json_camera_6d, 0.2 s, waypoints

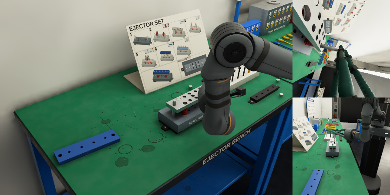R 232 -80 1106, 9 -50 86, -86 -47 -19, 14. Base. Camera 722, 0 -83 -56
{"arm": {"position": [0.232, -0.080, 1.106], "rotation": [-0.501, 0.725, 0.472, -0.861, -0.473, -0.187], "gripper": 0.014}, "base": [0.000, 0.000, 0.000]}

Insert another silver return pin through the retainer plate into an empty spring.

{"arm": {"position": [0.232, -0.076, 1.108], "rotation": [-0.501, 0.726, 0.471, -0.861, -0.473, -0.187], "gripper": 0.008}, "base": [0.000, 0.000, 0.000]}
